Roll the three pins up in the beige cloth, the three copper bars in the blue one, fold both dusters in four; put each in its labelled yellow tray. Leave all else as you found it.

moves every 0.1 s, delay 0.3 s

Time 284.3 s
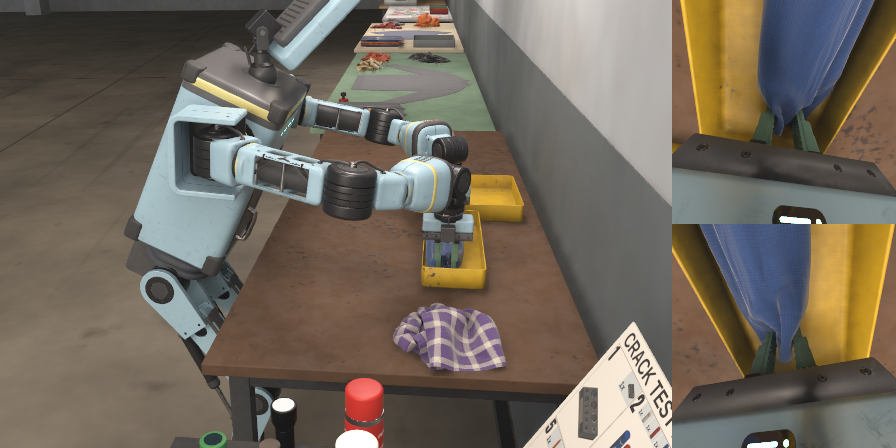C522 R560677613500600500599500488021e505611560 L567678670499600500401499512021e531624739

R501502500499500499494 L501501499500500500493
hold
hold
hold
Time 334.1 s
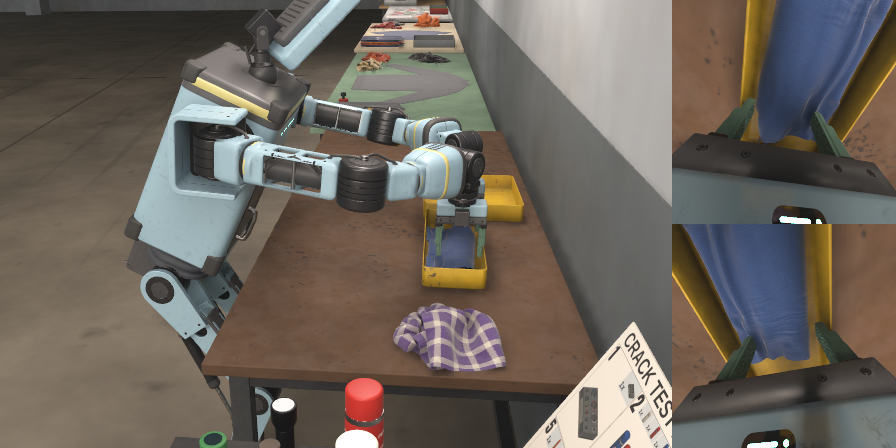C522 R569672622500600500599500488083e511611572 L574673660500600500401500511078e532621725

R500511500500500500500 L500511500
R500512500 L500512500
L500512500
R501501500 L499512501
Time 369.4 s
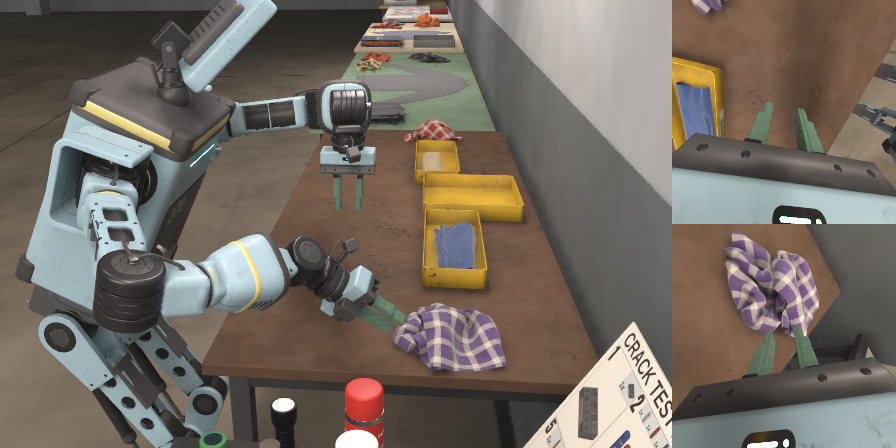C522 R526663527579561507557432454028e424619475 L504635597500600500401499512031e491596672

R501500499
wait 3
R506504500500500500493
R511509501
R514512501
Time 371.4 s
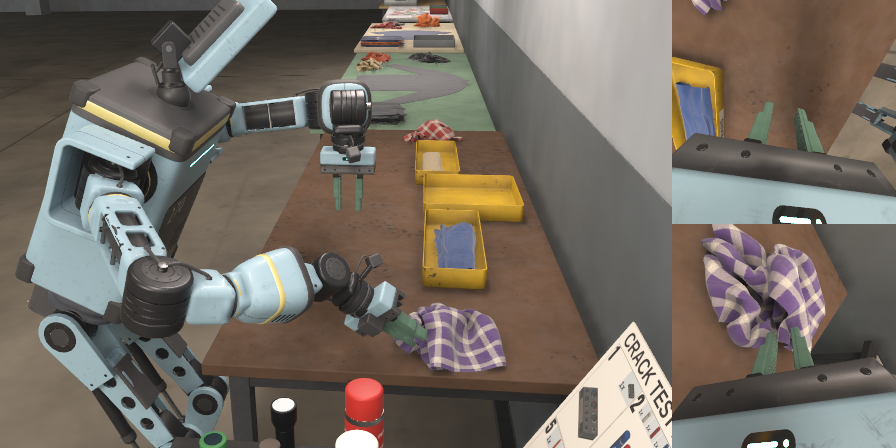C522 R536671528579561506557432454020e432623479 L504635597500600500401499512031e491596672

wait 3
R497491501 L497499506497500499500
R493480504 L494497514492500499506
R489467507e495484494 L491496523488500498500
R486460509 L489496528485499498506
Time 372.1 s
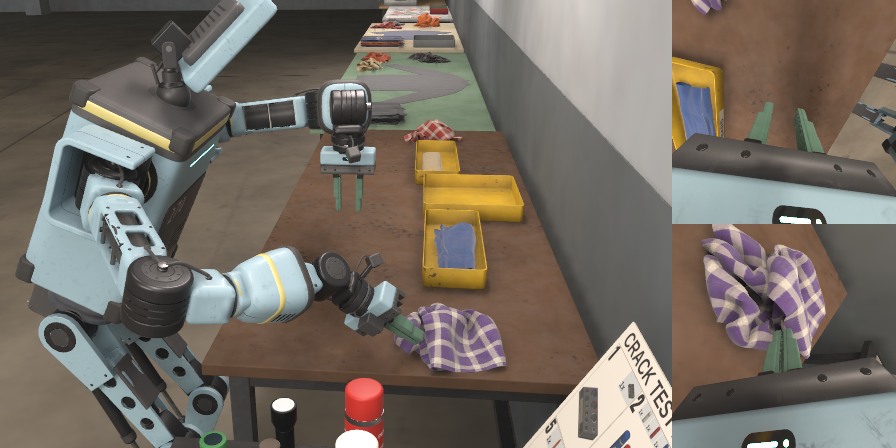C522 R536671528579561506557432454002e432623479 L504635597499600500401499512031e491596672

R485457510500499501500 L490496529485499498500
R485457513501498501500 L491498527486500499500
R486456514503496502500 L493499522486500499500
R486458515504494503500 L495500518487499499504
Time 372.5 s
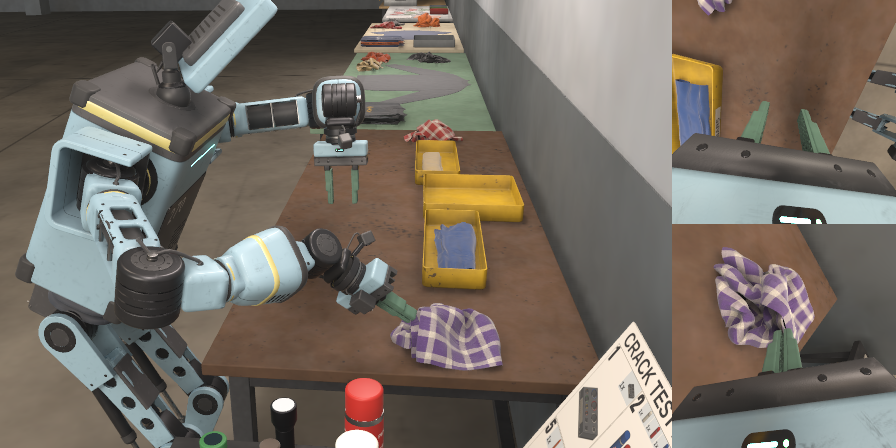C522 R532658530579561506557432454002e430618477 L500633605503599484401504511041e491600689

R486457517504494503500e497480497 L496500517488499499500
R485458517504494503500 L496501517488499500500
R485458517504494504500 L497501517488499500500
R486458517504494504500 L497502516488499499504
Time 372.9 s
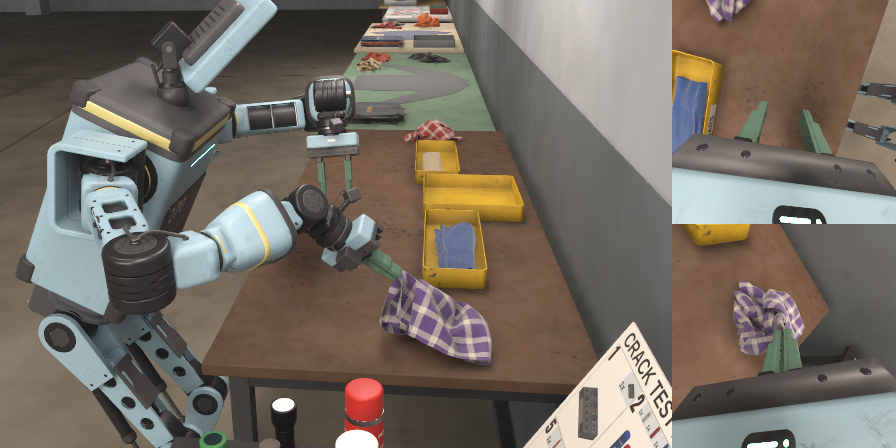C522 R525640536576563513561435455002e428611475 L497632615505593464401509508045e486607708

R486457518504494503500 L497501514488499499500
R485458517504494503500 L497502513488499499500
R485458517504495504500 L498502512490499500500
R486457517503495504500e509479506 L498502510491499500500
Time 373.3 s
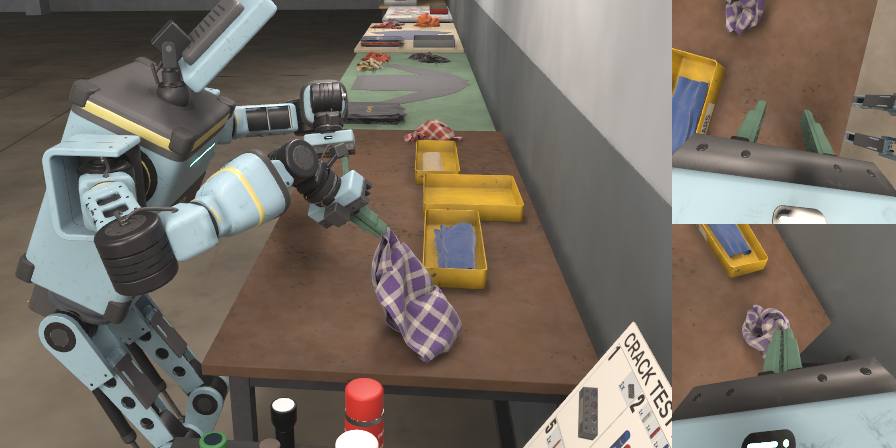C522 R519621543572566523568441457002e428603476 L496633623507585448401511505049e477613723

R486457516503496505500 L498502509492499500500
R486458516503496505500 L498503508493499500500
R486458516503496505500 L499503506493499500500
R486457516503497506500 L499503505493499500500
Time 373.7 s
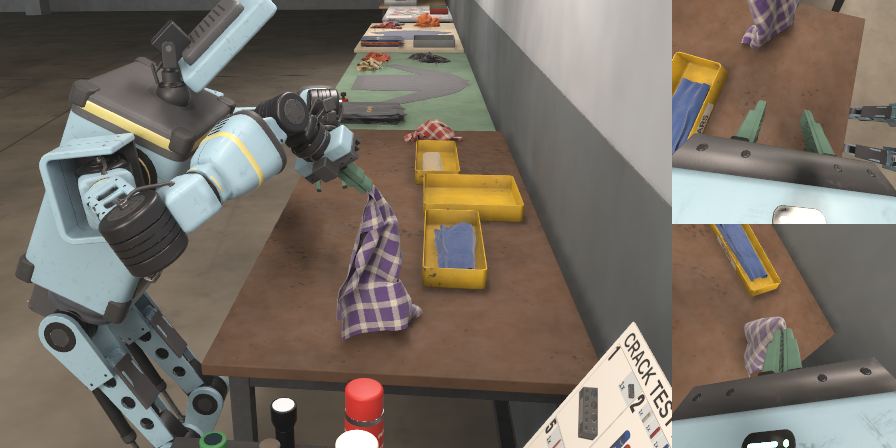C522 R512603551566568532574447460002e431596478 L495633628509575435401512501049e468618734

R486457516503497506500 L498503505493499500500
R486458516503496505500e511476515 L498503504494499500500
R486457516503496505500e509474516 L499504504494500500500
R486458515503497505500e508474517 L499503503493500500500
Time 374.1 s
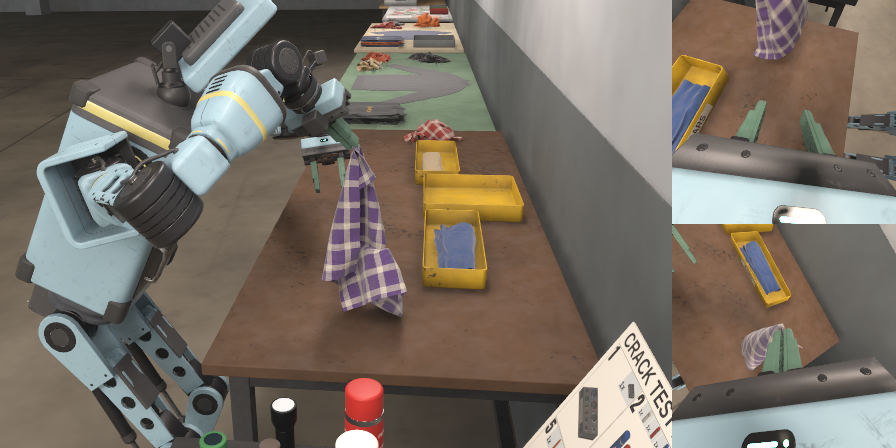C522 R506584558558571539581455462002e437587483 L494635631510568427401513498049e461620740

R488466513503498504500 L499502503494499500500
R492476509502498503500 L499502502496499500500
R496488504
hold
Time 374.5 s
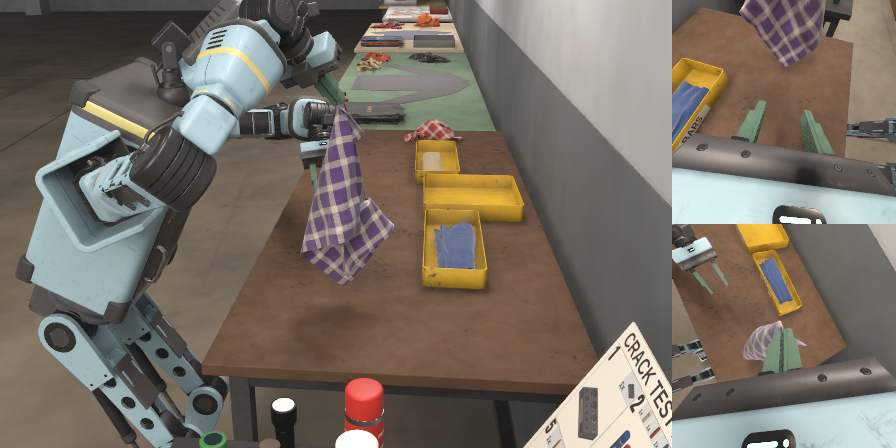C522 R499566564550574545586463465002e441576490 L493636632511560421401512496049e455622744

hold
hold
hold
hold
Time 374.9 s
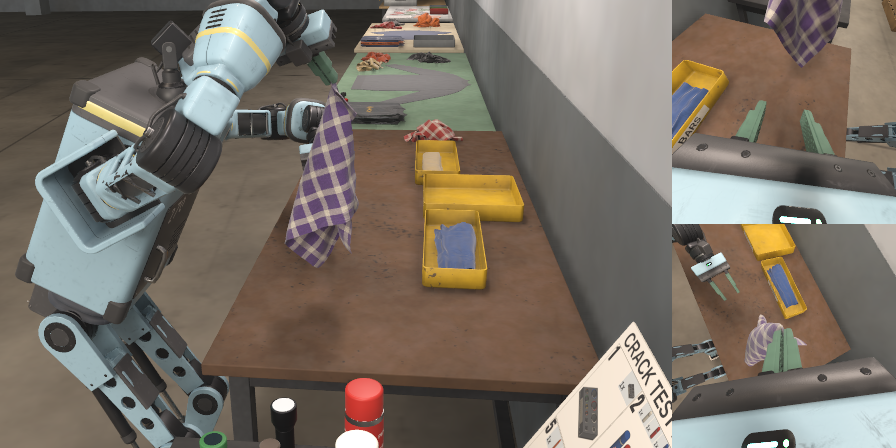C522 R497560567548574547587466466002e443572493 L493636633511558419401512495049e453622745

hold
hold
hold
hold
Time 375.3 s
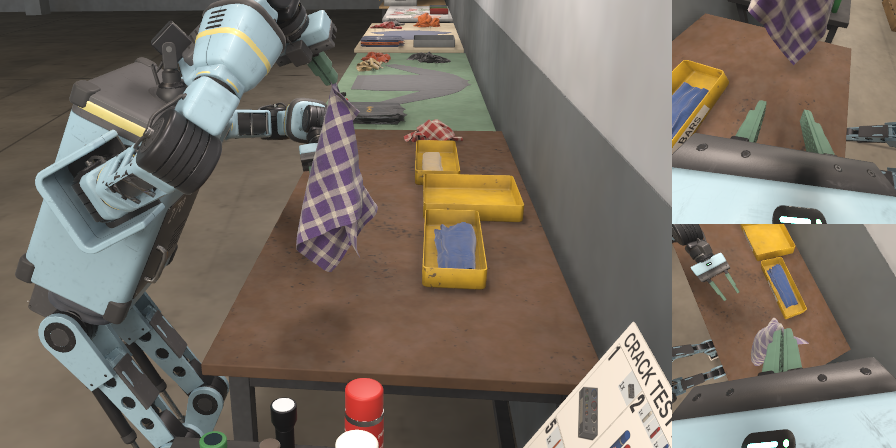C522 R497560567548574547587466466002e443572493 L493636633511558419401512495049e453622745

hold
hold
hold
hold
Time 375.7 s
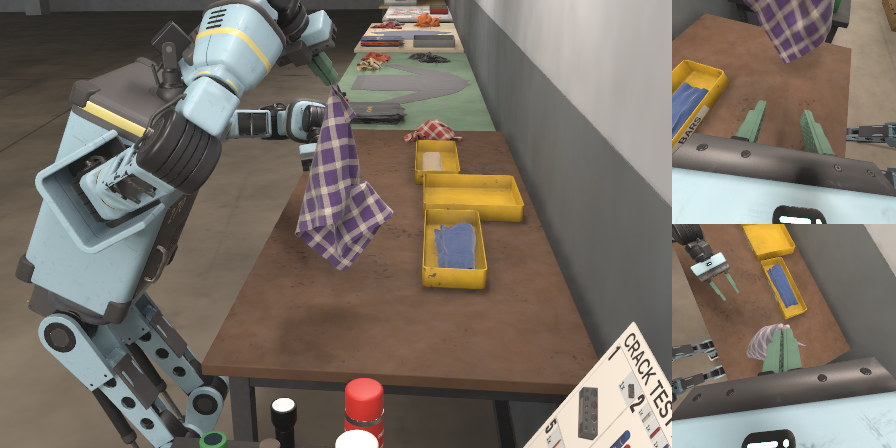C522 R497560567548574547587466466002e443572493 L493636633511558419401512495049e453622745

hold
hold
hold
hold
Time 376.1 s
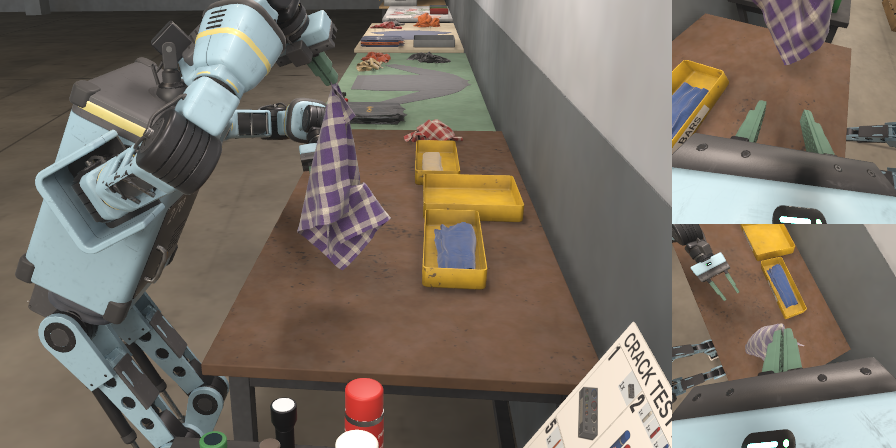C522 R497560567548574547587466466002e443572493 L493636633511558419401512495049e453622745

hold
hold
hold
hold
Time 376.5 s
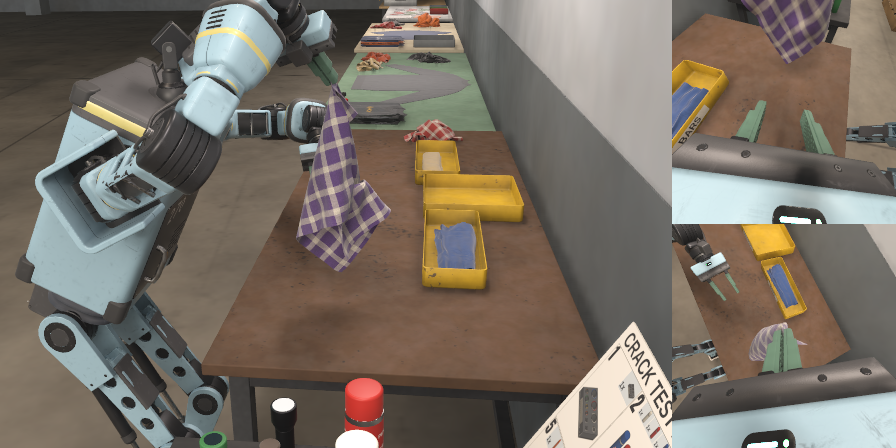C522 R497560567548574547587466465002e443572493 L493636633511558419401512495049e453622745

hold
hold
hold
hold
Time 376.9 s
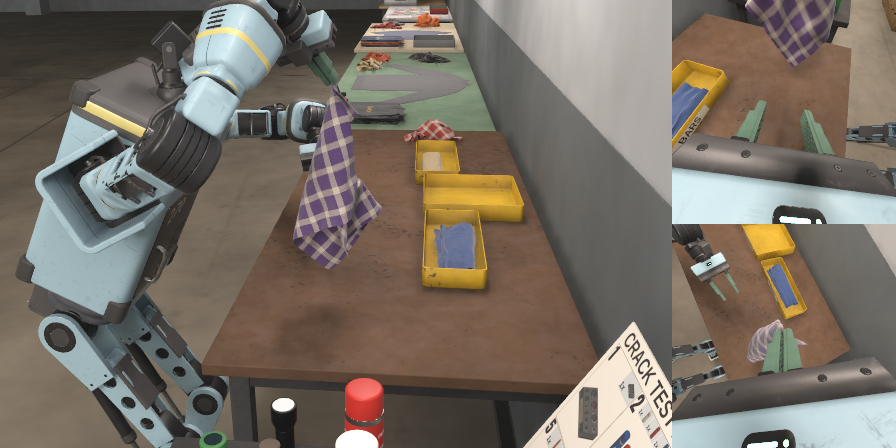C522 R497560567548574547587466466002e443572493 L493636633511558419401512495049e453622745

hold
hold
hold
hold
